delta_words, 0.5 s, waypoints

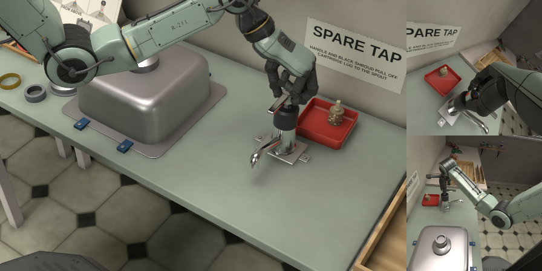R 177 805 974, 0 100 0, 93 0 -36, 22, tips 20 33 148, 33 73 150, 8 74 149, -14 52 67. Camera 974, -1 69 72, 100 1 0

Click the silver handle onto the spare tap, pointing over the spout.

R right 1 down 17 ccw 1 close 15t504536486i495481492m499483492r500499500
